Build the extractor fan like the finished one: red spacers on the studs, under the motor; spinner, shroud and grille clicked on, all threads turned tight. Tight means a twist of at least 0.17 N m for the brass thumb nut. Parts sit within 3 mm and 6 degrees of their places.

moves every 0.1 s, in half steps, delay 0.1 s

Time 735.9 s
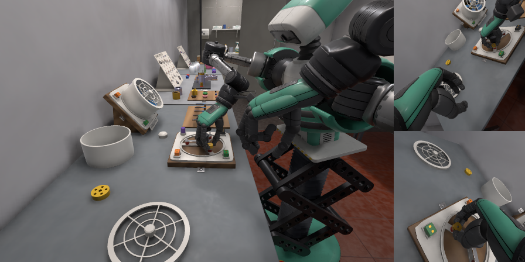C526 R507582397500600500409500460013t513533623i523560625m507560625r490543556l478541551e515518491 L528545329500600500588500452024t515473624i524433625m506434625r490459566l479461560e622534302

R500498500500524500500
R501498498500526500500
R501496498500524500500t509520493i499492497m499491496
R501496498502516501500t503507498i500497499m499497499
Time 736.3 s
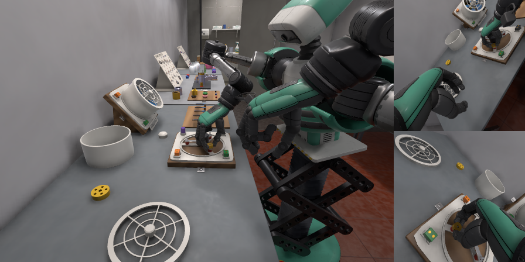C526 R507582397500600499403499476013t513533623i523560624m507560625r490543556l478541551e515517486 L528545329500600500588500452024t515473624i524433625m506434625r490459566l479461560e622534302

Rt500499500i500501500m500501500
Rt501499500
Rt501499500i500502500m500502500
Rt501499499i500503500
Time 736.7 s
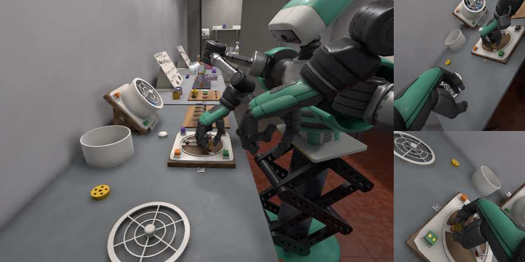C526 R507582397499600500402499482017t512530624i523562624m507562625r490543556l478541551e515516484 L528545329500600500588500452024t515473624i524433625m506434625r490459566l479461560e622534302

Rt501497499i500504500m500504499
Rt501497500i500502501m500503500
Rr500500501l500500501
Rt501499501i500500501r500499504l500500503
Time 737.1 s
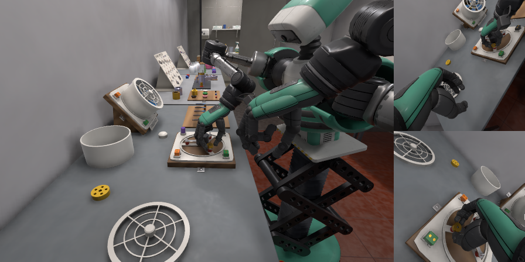C526 R507581397499600500402499483023t513528623i523565625m507566625r490543556l478541551e515516484 L528545329500600500588500452024t515473624i524433625m506434625r490459566l479461560e622534302

Ri500501500m500501500l500499503
Rt502500501i500502500r500498506l501498505
Rr500500504l500499503
Rr500500504l500500503
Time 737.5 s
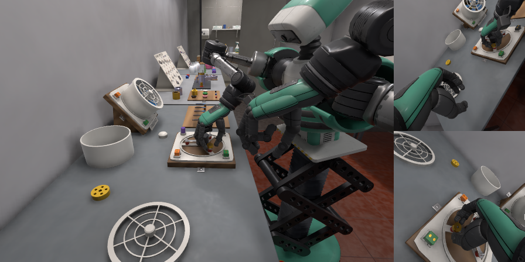C526 R507581397499600500402499483025t514526624i523566625m507567625r490541560l478540555e515516484 L528545329500600500588500452024t515473624i524433625m506434625r490459566l479461560e622534302

Rr500500502l500500502
Rr500500502
hold
R499500502500492500500r500499501l501500501
R499500502498458499500r500499501
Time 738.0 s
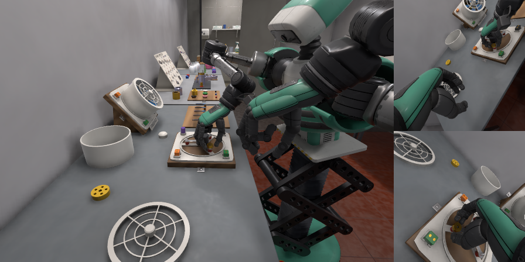C526 R507582397499600500402499482026t515526625i523567625m507567625r490541565l478540558e515516484 L528545329500600500588500452024t515473624i524433625m506434625r490459566l479461560e622534302

R499502502498422499500e506510576
R501502503500400500500l500499501
R499500502500396500500t500503500i500497500m500498500
R500500500498402499500t500506499i500498500e511516557
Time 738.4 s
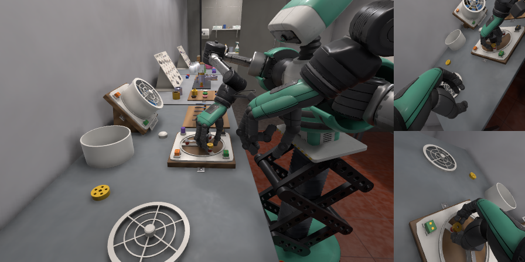C526 R507582397500600500420500440026t515526625i523567625m507567625r490540566l479539559e516518496 L528545329500600500588500452024t515473624i524433625m506434625r490459566l479461560e622534302

R498498499497410501500t501518495i499492498m499492498r500500498l500500498e510504539
R498498499497434501500t500504500i500496500m500496500r500500501l501500500
R498496499497466501500t500497501i501497501m500496501r500500501
R499498497498490499500t500509497i500497499m500497499r499500500l500501500
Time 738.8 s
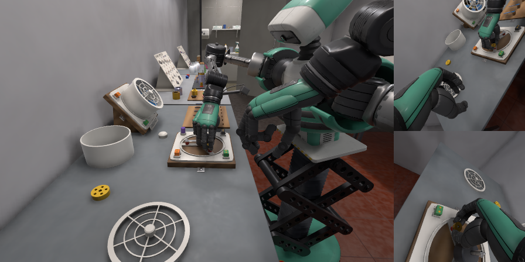C526 R507582397500600500469500405016t516532624i523563625m506563625r490540565l479539559e518521504 L528545329500600500588500452024t515473624i524433625m506434625r490459566l479461560e622534302

Rt502526490i498490496m499491495r500500497l500500498
Rt504538481i497484493m499485492
R500498500t505537481r500500497l501500497
Rt506538481i498482493m499484492r500500497
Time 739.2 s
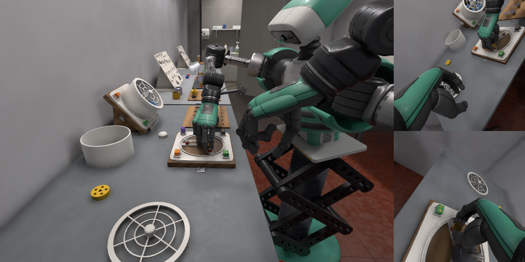C526 R507582397500600500473500404012t515533624i523561625m506560624r490540564l479539558e518522504 L528545329500600500588500452024t515473624i524433625m506434625r490459566l479461560e622534302

Rr500500497l501501497
R499498497500508500500t505536481r500500497
R499498497500518500500t505533483i496486494m501486493r500500497l500500498
R499496497500526500500t505530486i496488495m502488494l500500498
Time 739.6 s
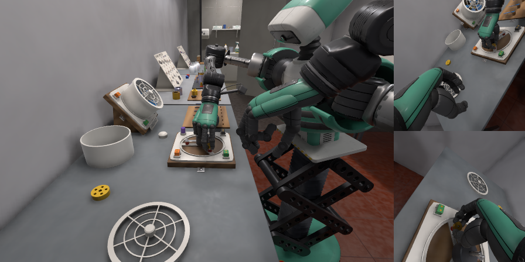C526 R507582398500600500471500404010t515534623i525559624m504560624r490540560l479540554e518522505 L528545329500600500588500452024t515473624i524433625m506434625r490459566l479461560e622534302

R497496497500530500500t505527489i497489496m501489495r500501498l500500498e501482492
R497498497500530500500t506525489i498490496l500501498
R497498497499530502500t507524490m500489495r499501499
R496498498500530500500t508523491i498492497m500490496r499501499
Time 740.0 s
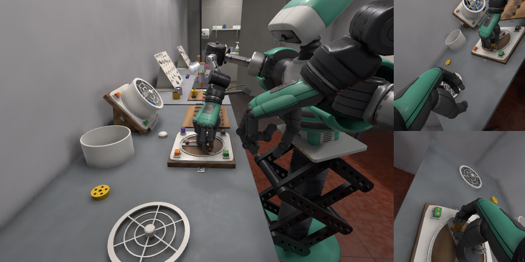C526 R507582397500600500454500411011t512534624i524559624m505561624r491541558l479540552e518519503 L528545329500600500588500452024t515473624i524433625m506434625r490459566l479461560e622534302

R496498498500530500500t509522492l500501499
R496496498500530500500t510524491i497492497m499488495r500501499
R496496498500530500500t510525490r500501499
R496498500500530500500e499486482
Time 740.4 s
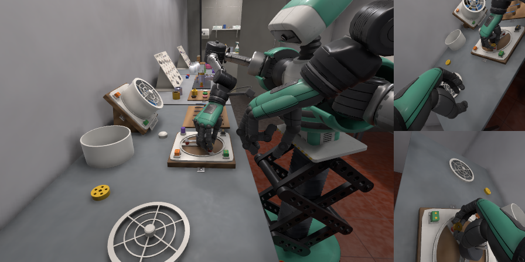C526 R507582397500600499438500422013t511533624i524559624m506562625r490542557l478541551e517518501 L528545329500600500588500452024t515473624i524433625m506434625r490459566l479461560e622534302

R496498500502530501500t511526489r500501499
R495498502502530501500t506527489i498491497m500486494
R495498502499532502500t506528488i498490496m500485493
R494498504499532502500t506529487m500484492
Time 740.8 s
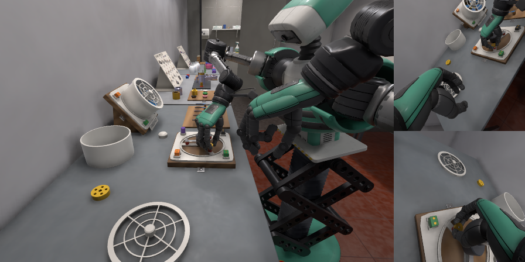C526 R507582397500600500424500436011t516534623i523558624m506563625r490543556l478542551e517516497 L528545329500600500588500452024t515473624i524433625m506434625r490459566l479461560e622534302

R494498504502532501500t506528487
R494498504502532501500t507527488
R494498504500532500500
R494496504500524500500i499492497
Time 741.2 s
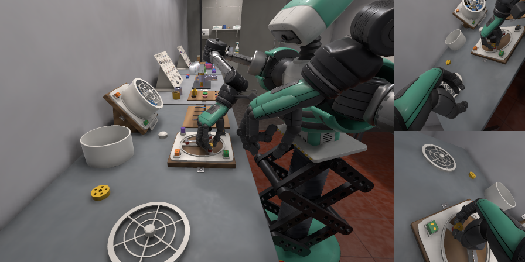C526 R507582396500600500412500453011t514534623i523558624m508564625r490543556l478542551e516515492 L528545328500600500588500452024t515473624i524433625m506434625r490459566l479461560e622534302

hold
hold
R496498505500506500500
R494498504500514500500t508526489i498493497e501490492
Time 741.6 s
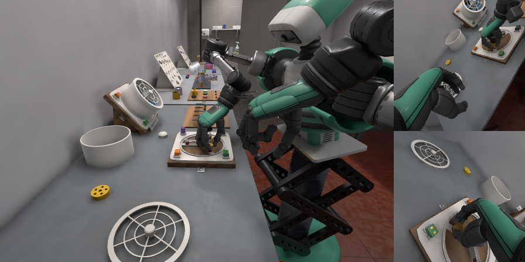C526 R507582396500600500408500461011t514534623i524557624m508564625r490543556l478542551e516515489 L528545329500600500588500452024t515473624i524433625m506434625r490459566l479461560e622534302

R494498504500522500500
R494498504502526501500
R494498504502528501500t509526489
R495498507500528500500t510527488
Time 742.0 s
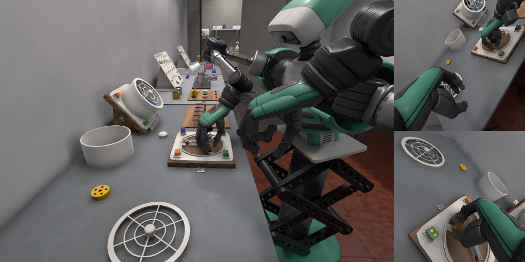C526 R507582396500600500404500471012t514534624i524557624m508564625r490543556l478542551e516514486 L528545329500600500588500452024t515473624i524433625m506434625r490459566l479461560e622535302

R495498507500528500500
R496498509502528501500t500521491m497480491
R501498509502524501500t495512494i499495498m498486494
R503498508500516500500t494502499i499498499m499493497r500499502l500499501
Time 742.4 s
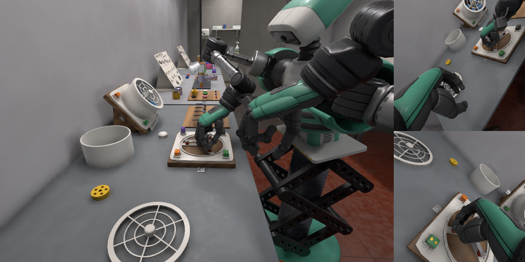C526 R506582396500600500401500489000t526550618i523556623m507560624r490543556l478542551e516514481 L528546328500600501588500452024t515473624i524433625m506434625r490459566l479461560e621535302

Rt491488504i500505501m500501500r500499504l501499503
Rt489478506i501510502m500506501r500498508l501498507
Rt488475507m500507501r500499505l500499505
Rt486472506i501506501m500506501l500499503
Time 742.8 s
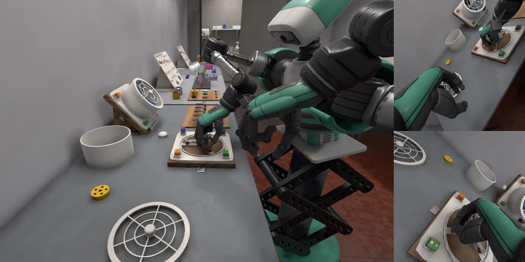C526 R506581396500600499400500496000t526547618i523561624m506562625r490541560l479540554e516514480 L528546328500600500588500452024t515473624i524433625m506434625r490459566l479461560e621535302

Rt484471505r500500502l500500502
Rt485478502
Rt498499500r500500502l500500502
Rt504508500m500499500r500500502
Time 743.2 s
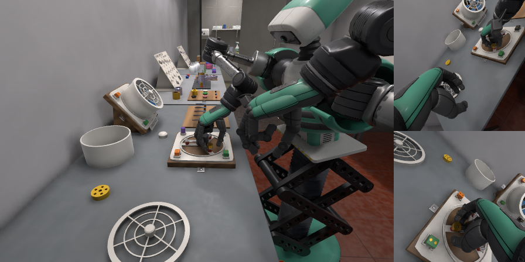C526 R507582397500600499400500496035t510518625i524567625m506568625r490541564l478539558e516514480 L528545329500600500588500452024t515473624i524433625m506434625r490459566l479461560e622535302

Rl500500502
Rt503506500l501500501
Rl501500501
Rt501501500
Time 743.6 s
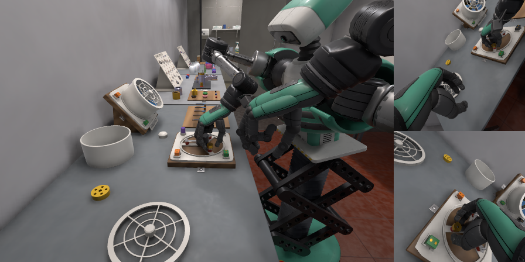C526 R507582397500600500400500496027t514525625i524567625m506567625r490541566l479539560e516514480 L528545329500600500588500452024t515473624i524433625m506434625r490459566l479461560e622535302

hold
hold
R499500502500460500500e503496536
R499500502500418500500
R498500506500398500500
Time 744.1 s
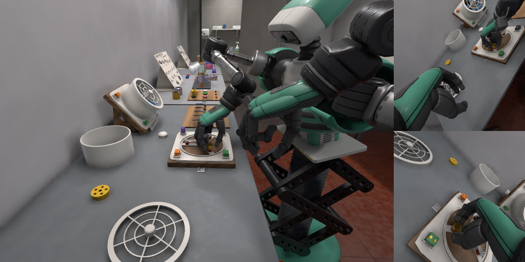C526 R507582397500600500402500478026t515526625i524567625m506567625r490541566l479539560e516514482 L528545328500600500588500452024t515473624i524433625m506434625r490459566l479461560e622534302

R500502504498398499500e508520590
R497500501497398501500
R499500497497400501500e511512552
R499498497497406501500
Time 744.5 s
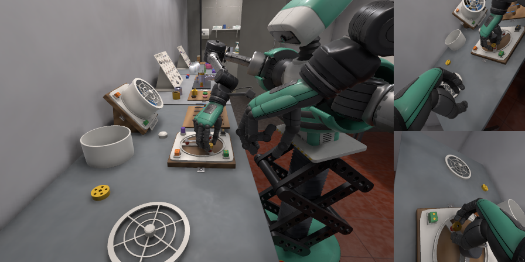C526 R506582397500600501441501419026t515526625i524567625m506567625r490541566l479539560e517517500 L528545329500600500588500452024t515473624i524433625m506434625r490459566l479461560e622535302

R498496499498414499500
R500498500496432498500
R498500499496464498500e497520503
hold
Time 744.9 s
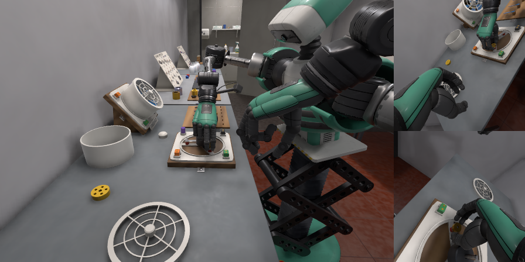C526 R507582397500600500491500400026t515526625i524567625m506567625r490541566l479539560e518522504 L528545329500600500588500452024t515473624i524433625m506434625r490459566l479461560e622534302

R500498500500498500500
R502498501
hold
Rt500506500i500495500m500495500
R499500502
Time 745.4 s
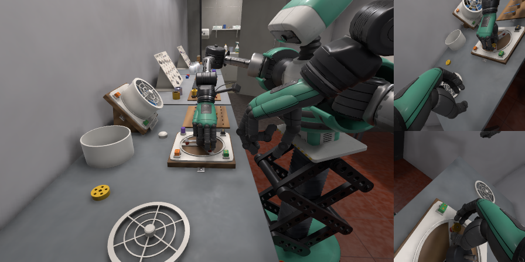C526 R507582397500600500494500400026t515526625i524567625m506567625r490541566l479539560e517522504 L528545329500600500588500452024t515473624i524433625m506434625r490459566l479461560e622534302

Ri500495500m500495500
Rt500503499i499499499m500499499l500500499
Rt501517494i499493497m500493496r500500498l500500498
Rt503531487i498486495m499486493r500500497l500500497
